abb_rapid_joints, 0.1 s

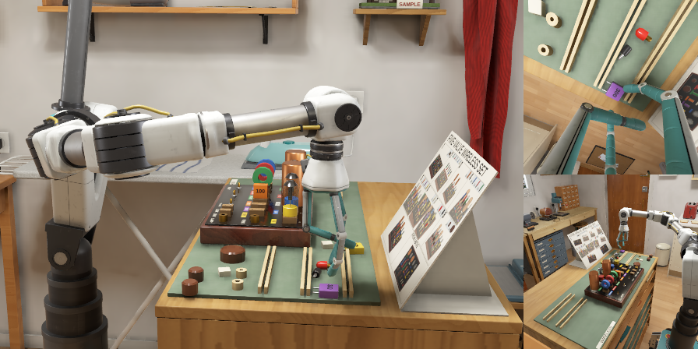R joints 117 55 -101 75 -81 97 -158, 622 -358 70, 0 0 -100, 100 -4 0, 67, tips 0 54 154, 29 17 200, -29 17 200. Torso joints 240. Base. Camera 610 -1574 527, -8 97 -23, 100 9 1
MoveAbsJ [117.0,55.3,-101.4,74.9,-81.2,96.7,-158.4], vmax, fine, tool0;
g_MoveTo 67.4;
Set_thumb [0.0,53.5,153.9];
Set_index [28.7,16.6,200.0];
Set_middle [-29.4,16.5,199.6];
Set_torso [239.7];
Set_base [0.0,0.0,0.0];

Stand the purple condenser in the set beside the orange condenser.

MoveAbsJ [116.7,55.3,-101.5,75.2,-81.2,96.4,-158.2], vmax, fine, tool0;
g_MoveTo 67.5;
Set_thumb [0.0,53.2,154.0];
Set_index [28.7,16.7,200.0];
Set_middle [-29.3,16.4,199.6];
Set_base [0.1,-0.1,0.0];
